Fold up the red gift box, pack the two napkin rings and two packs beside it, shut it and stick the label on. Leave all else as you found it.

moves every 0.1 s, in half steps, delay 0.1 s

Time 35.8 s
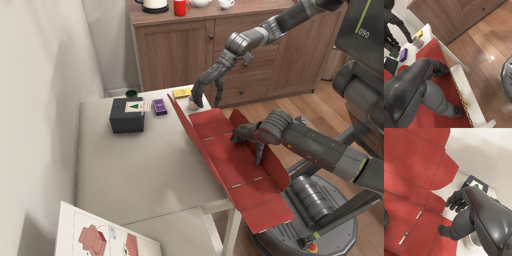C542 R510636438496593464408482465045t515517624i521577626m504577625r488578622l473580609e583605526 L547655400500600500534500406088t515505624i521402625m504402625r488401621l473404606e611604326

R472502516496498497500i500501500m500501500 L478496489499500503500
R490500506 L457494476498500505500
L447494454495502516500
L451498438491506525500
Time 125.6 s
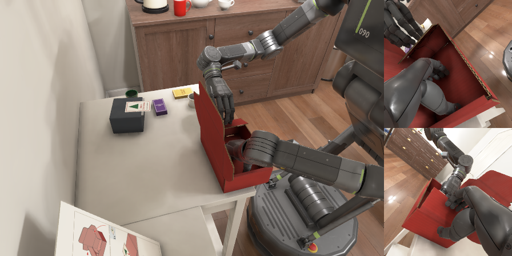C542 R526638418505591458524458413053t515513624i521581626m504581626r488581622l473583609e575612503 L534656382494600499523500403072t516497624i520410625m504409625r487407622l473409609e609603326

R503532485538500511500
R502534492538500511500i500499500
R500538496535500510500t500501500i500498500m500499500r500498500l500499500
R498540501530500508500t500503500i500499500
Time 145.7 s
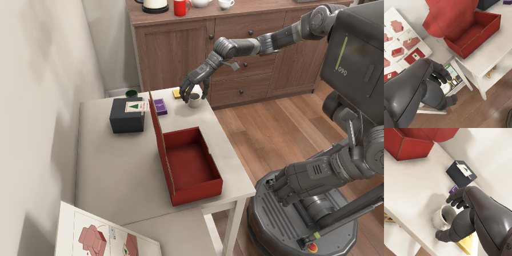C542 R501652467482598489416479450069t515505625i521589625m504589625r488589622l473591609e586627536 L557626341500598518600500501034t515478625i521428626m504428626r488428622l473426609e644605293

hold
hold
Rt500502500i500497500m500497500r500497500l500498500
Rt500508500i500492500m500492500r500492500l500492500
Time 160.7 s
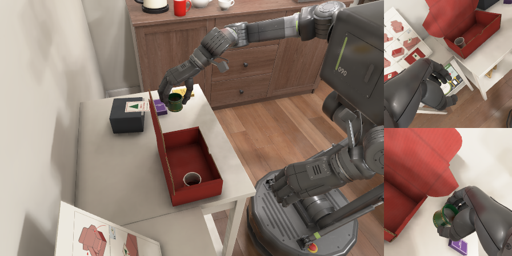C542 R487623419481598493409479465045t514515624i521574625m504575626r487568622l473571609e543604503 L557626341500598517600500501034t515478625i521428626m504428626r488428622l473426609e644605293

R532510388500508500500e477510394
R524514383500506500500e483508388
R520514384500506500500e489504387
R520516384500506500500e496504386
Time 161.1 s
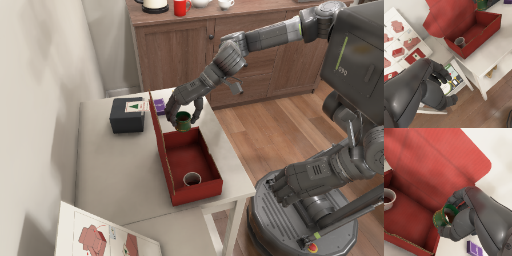C542 R492626399480598494407479469045t514515624i521574625m504575626r487568622l473571609e539606487 L557626341500598517600500501034t515478625i521428626m504428626r488428622l473426609e644605293

R520516384498506501500t501517498i500492499e504500383
R516524406498506501500e510504407
R512542448e513514449
R505560488
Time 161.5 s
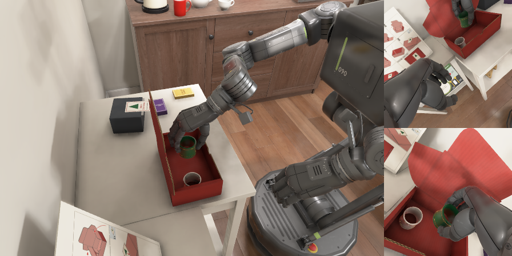C542 R495630378480598495406479473045t514515624i522574625m504576626r487568622l473571609e540606465 L557626341500598517600500501034t515478625i521428626m504428626r488428622l473426609e644605293

R501562506
R499560507
R499554503
R503546501
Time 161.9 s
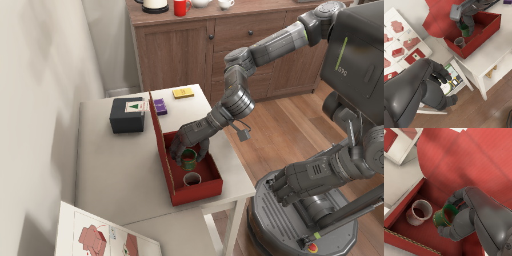C542 R495643378480598494406479473045t514515625i522574625m504576626r487568622l473571609e542612465 L557626341500598517600500501034t515478625i521428626m504428626r488428622l473426609e644605293

R503536501t502516498
R502528503
R499522503
R501516502t500509499i500496499m500496499
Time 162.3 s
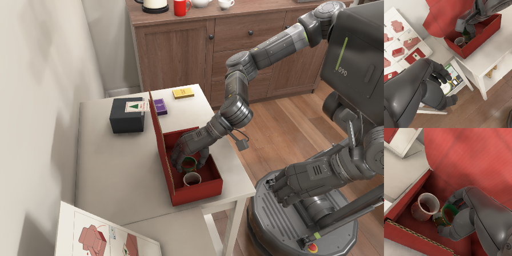C542 R495650377480598494406479473045t515515625i522574625m504575626r487568622l473571609e544616465 L557626341500598517600500501034t515478625i521428626m504428626r488428622l473426609e644605293

Rt499501500i500499500m500499500
Rt499499500i500501500m500501500r500501500l500501500
Rt500499500i500502500m500502500r500502500l500502500
R502498503t500499500i500502500m500503500r500503500l500503500
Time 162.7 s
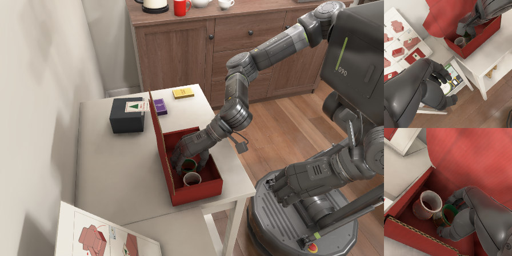C542 R495652377480598494406479473048t515513625i522575626m504577626r487569622l473571609e545617465 L557626341500598517600500501034t515478625i521428626m504428626r488428622l473426609e644605293

Rt500498500i500503500m500503500r500504500l500503500
Rt500494500i500508500m500507500r500511500l500509500
Rt500497500r500512500l500511500
Ri499504500m500503500r500510500
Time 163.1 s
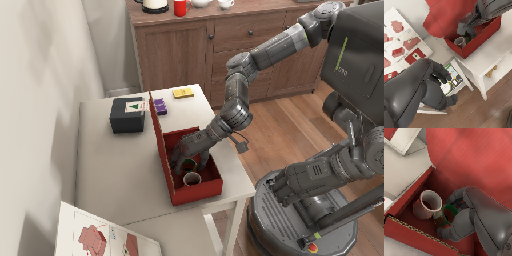C542 R495652377480598494406479473058t515509625i522582626m504582626r487577622l473579610e545617465 L557626341500598517600500501034t515478625i521428626m504428626r488428622l473426609e644605293

Rl500505500
Rl500503500
Rt500501500m500500499
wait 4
R499496503
hold
hold
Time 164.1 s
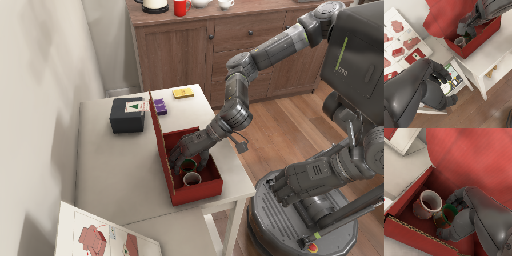C542 R495652377480598494406479473059t515510625i521584626m504584625r487584622l473587609e545617465 L557626341500598517600500501034t515478625i521428626m504428626r488428622l473426609e644605293

hold
R502478503e493486499
R502456503e488476500
R501432502
R503424501
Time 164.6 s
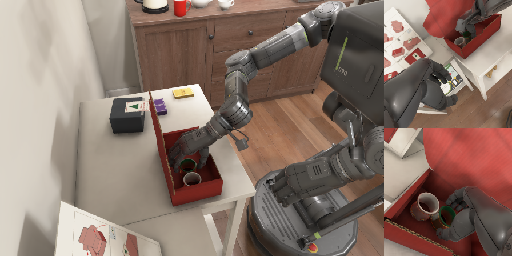C542 R495647378480598494406479474059t515510625i521584626m504584625r487584622l473587609e543613465 L557626341500598517600500501034t515478625i521428626m504428626r488428622l473426609e644605293

R503410501
R500408509t500498500i500502500m500502500r500502500l500502500
R499438547501500497500e483472535
R496482592502500495500t500497500i500503500m500503500r500503500l500502500
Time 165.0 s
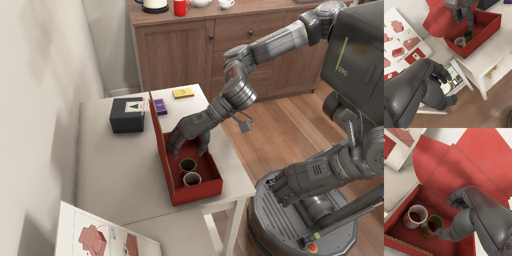C542 R495632378480598494406479473060t515509625i521584626m504584625r487585622l472588609e541608464 L557626341500598517600500501034t515478625i521428626m504428626r488428622l473426609e644605293

R492508621503500494500t500496500i500503500m500503500r500503500l500502499
R491512624502500492500i500503500m500503500r500503500l500502499
R494512620t500496500i500504500m500504500r500504500l500504499e511506606
R496512619501500493500t500497500i500504500l499506498e517500608
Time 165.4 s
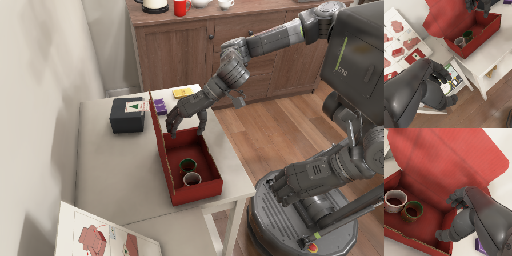C542 R494631398484599495405483473068t515505625i521588626m504588625r487588622l473588610e540609482 L557626341500598517600500501034t515478625i521428626m504428626r488428622l473426609e644605293

R496512619502500492500t500496500i500504500m500504500r500504500l499507498
R494510620502500492500t500496500i500503500m500504501r500504500
R494510620503502494500t500495500i500504500m501504501r500504500l500504498
R494510620502502495500m501503500r500503500
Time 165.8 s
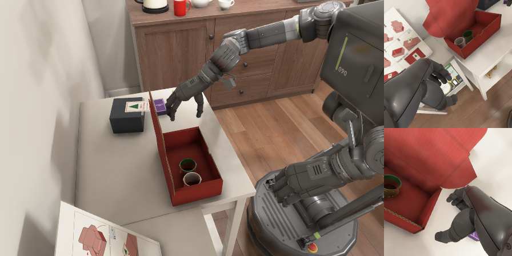C542 R493634424489599497404488473079t515500625i521593626m504594626r487594622l472595607e546608509 L557626341500598517600500501034t515478625i521428626m504428626r488428622l473426609e644605293

R493512619502500495500t500496500i500504500m500504500r500504499l500504498e544480595
R494512620502500492500t500496500i500504500m500504500r500504499e548474595
R494510620502500492500t500496500i500504500m500504500r500504500e550470586
R494510620502500492500t500497500i500504500m500504500r500504500l500502499
